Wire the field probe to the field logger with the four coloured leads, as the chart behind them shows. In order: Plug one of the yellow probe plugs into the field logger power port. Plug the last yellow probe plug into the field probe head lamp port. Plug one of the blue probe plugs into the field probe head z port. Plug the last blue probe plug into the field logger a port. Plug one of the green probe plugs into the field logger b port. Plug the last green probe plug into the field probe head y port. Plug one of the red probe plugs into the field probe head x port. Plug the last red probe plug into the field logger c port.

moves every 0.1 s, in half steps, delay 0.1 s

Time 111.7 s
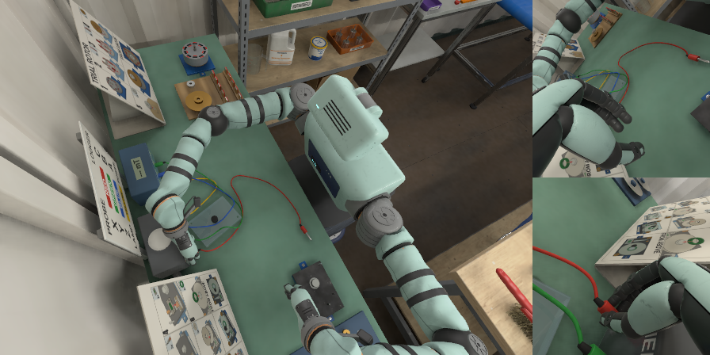C564 R466702283499600499544499410008t515529605i518549605m504549604e478658372 L535664248500600500542500409024t513479604i518443605m503443605e612641227

R502498505t500499500i500501500m500501500
R506498507t500498500i500502500m500502500
R514500508501502498500t500498500i500502500m500502500
R520502509t498504500i500501500m499501501
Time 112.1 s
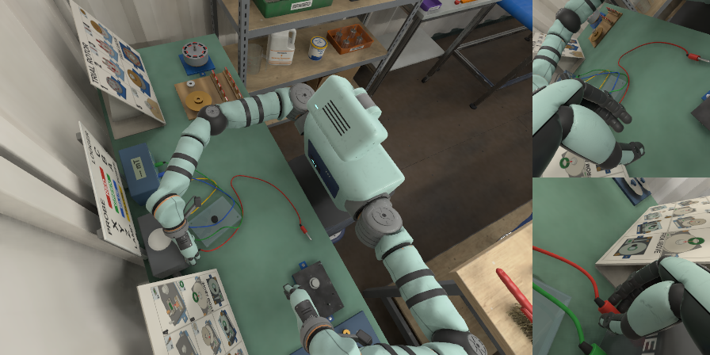C564 R466702283499600499544499410011t515527605i518551605m504551605e477658373 L535664248500600500542500409024t513479604i518443605m503443605e612641227

R520500509t498506500m499501501
R518500508
R511498505501500498500t499504498i500498499m500499499
Rt500509496i499493498m500495498
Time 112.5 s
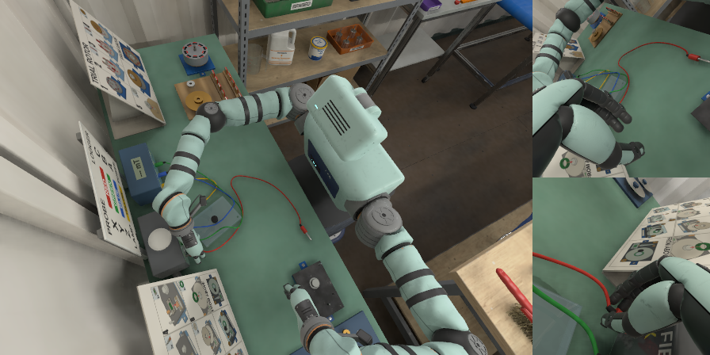C564 R470703284499600499543499410011t513529605i518552605m503553606e476658376 L535664248500600500542500409024t513479604i518443605m503443605e612641227

Rt501514494i499489497m500493498
Rt501511496i500492498m500495499
R497496501t501510497
R492496498
